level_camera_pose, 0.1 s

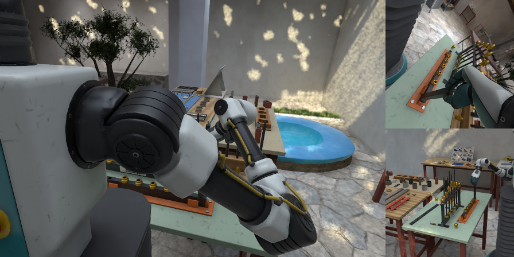R 50 389 660, 2 99 15, -97 -2 25, 15, tips 15 32 125, 21 61 126, 4 62 125, -12 55 122, -28 57 109. Base. Camera 585, 1 38 93, 100 -4 0
R512597415502599515403498525015t500500500i500500500m500500500r500500500l500500500 B500500500

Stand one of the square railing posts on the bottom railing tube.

R513598415501599515403498525000t502522493i499484494m500493497r500501500
